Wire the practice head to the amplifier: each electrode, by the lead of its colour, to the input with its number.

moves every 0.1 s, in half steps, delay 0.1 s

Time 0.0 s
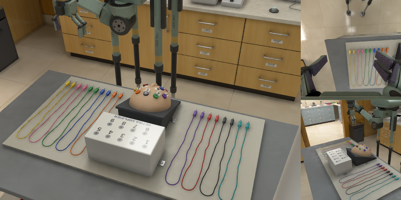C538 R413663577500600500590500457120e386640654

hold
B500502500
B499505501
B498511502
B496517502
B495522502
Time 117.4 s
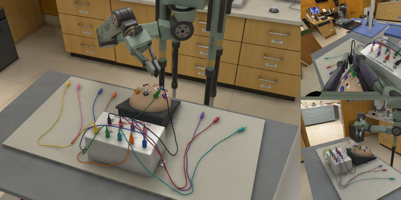C538 R501658496547540421412514455011e448689611

R465534506482500496500
R483542504488500499500
R493550505490500497500
R499544506
R502536504
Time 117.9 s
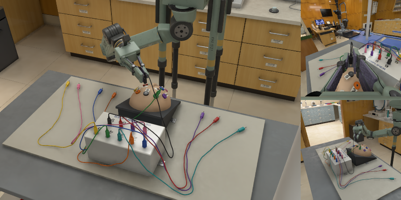C538 R492667498548523415412509453011e453711619

R504526502
R502518502
hold
R500504500
hold
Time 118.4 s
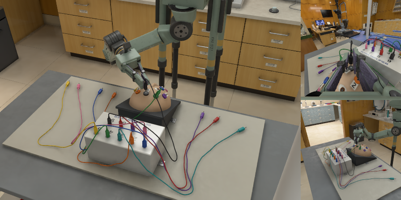C538 R492673499548522415412509453011e456717621

hold
hold
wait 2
R498502500498500500500
R498506502
R500514502
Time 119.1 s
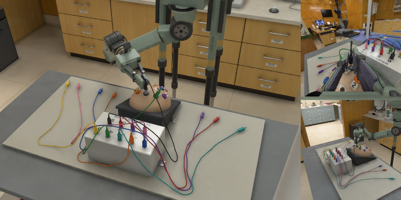C538 R492674499548522415413509452011e456717621

R502516502
R502512500
hold
hold
hold
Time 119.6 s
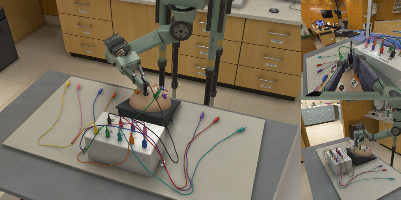C538 R492676499548521415412509453011e457720622

R502510498502500502500
R502518498504500502500
R502524498506498503500
R504530498
hold
hold
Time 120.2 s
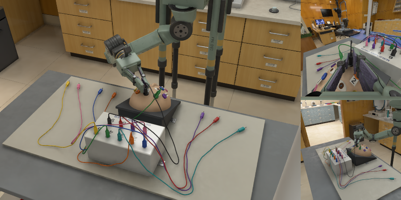C538 R492678500548521415412508452011e458721622

R502522496
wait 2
R502510498504500500510
R500502500500500500507
R498492500
R498490504
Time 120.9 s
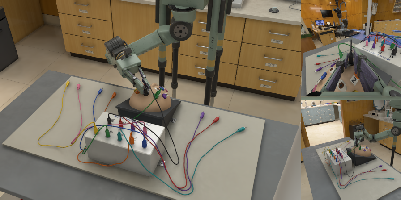C538 R493679499548521415412508453018e459722623

R495496510
R490494517
R480484532502500500500
R471476543508500501500
R467474549524500501500
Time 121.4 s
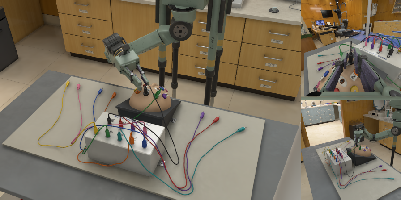C538 R490676504548521415412508453018e458721625

R465480549540502502500
R465492547550504503500
R461504544556508504500
R459520542558512504500
R458536536558516506500
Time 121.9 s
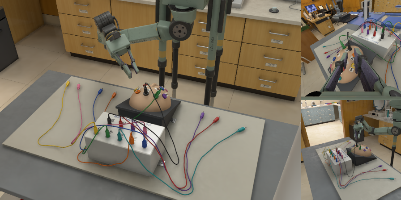C538 R480673516545551427411523462018e450698632

R455552527557520508500
R456560519555522510500
R456566515553526512500
R460564514551526513500
R464560518553526516500
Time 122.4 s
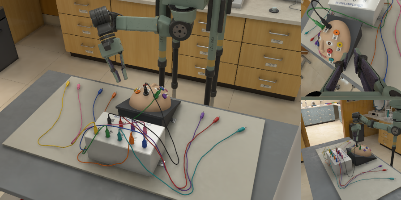C538 R469686524529585455404529493018e448676631

R466554520555524516500
R469546525552520518500
R473540527550518517500e510438447
R479538530545514515500e513440455
R483538528535510512500e511458469
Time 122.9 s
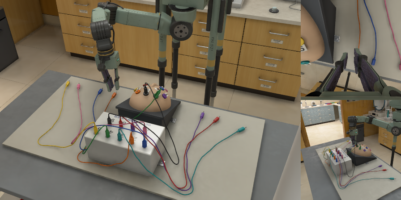C538 R460701530510599498403510524018e449659619

R488538521519506508500
R493532513508502503500
R497524508
R500516502
hold
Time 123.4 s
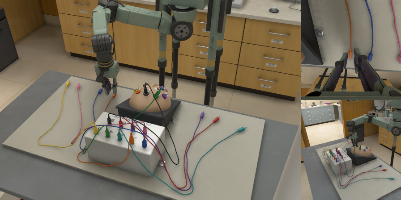C538 R457709535505599515405501530018e450655616

hold
hold
R500500500
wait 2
R500508500502506500500
R502516502502510500500
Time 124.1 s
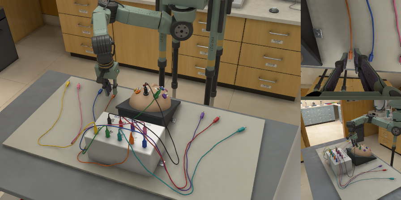C538 R457710535505599514405500530018e450655616

R502522502500508500500
R500522500
R500518500
R500514500
hold
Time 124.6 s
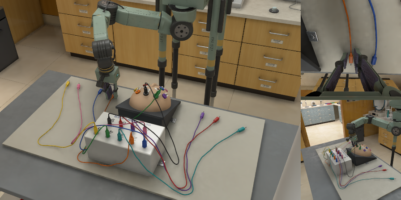C538 R457716535506599515406500534018e449657616

hold
hold
R500504500500500500482
hold
hold
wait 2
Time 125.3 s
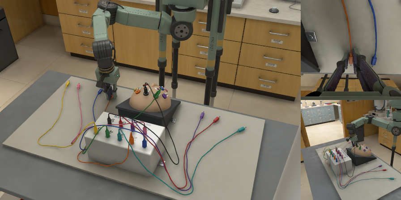C538 R457716535505599514406500535012e449658616

hold
hold
hold
hold
hold
R502490498
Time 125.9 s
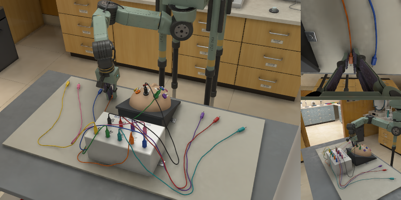C538 R457716535505599515406500535011e449658616

R503476494
R507458487494500499500
R512442479486500499500
R515436475468502495500
R519436470453504491500
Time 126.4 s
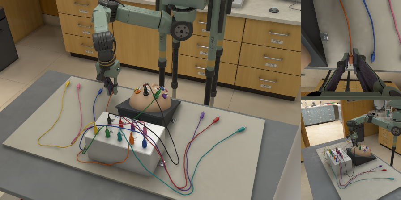C538 R459706531506600507406503534011e450654616

R520434466447504488500
R518426460443502484500
R517422458444500482500
R514422459443500484500
R514426463443502486500
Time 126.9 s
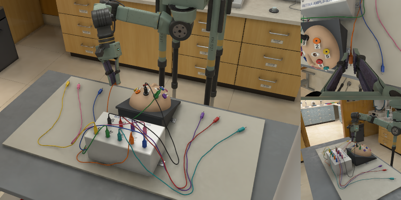C538 R464686521518589458409531528011e449661631

R514434467443502488500
R513442471441502492500
R513454475440502496500
R516466478440502498500
R522476478442502500500
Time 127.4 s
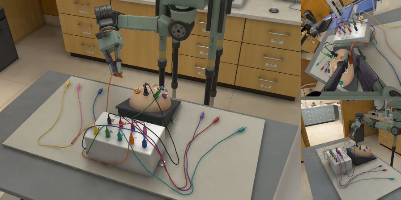C538 R468671514522554419412547508011e450680641

R528488479439504502500e527628513
R532504481441502502500
R536524484446502500500
R537536488454502501500
R533538491472502501500
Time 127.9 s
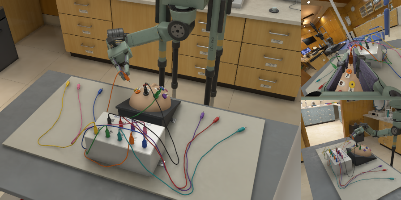C538 R476671509519506402411544485011e458714644

R525534493488500501500
R515526496
R508518499
hold
hold
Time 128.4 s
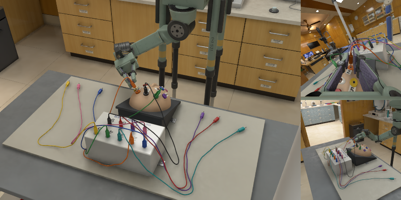C538 R481678507519496402411542482011e467730643

hold
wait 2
R500502498
R502506498
R506512499
R508516499
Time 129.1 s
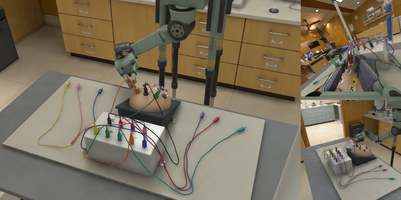C538 R481679507519497402411542482011e467730643

R506510499
R504506498500500500500
hold
hold
R504510496504498500500
